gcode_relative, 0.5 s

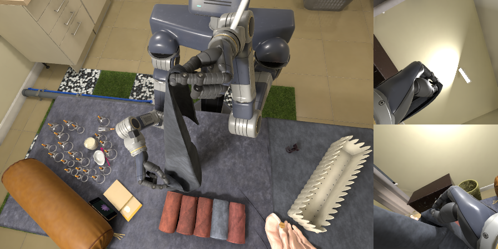R 588 -117 437, 26 90 -34, 96 -28 0, 0, tips 15 41 123, 17 55 124, 7 45 63, -10 43 56, -22 42 51. L 467 -47 872, 55 -79 28, -82 -57 0, 0, tips 11 -46 123, 21 -47 124, 6 -45 63, -10 -43 56, -22 -42 51. Camera 653 18 1135, -38 -13 -92, -16 99 -7

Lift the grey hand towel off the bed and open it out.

G4 P0
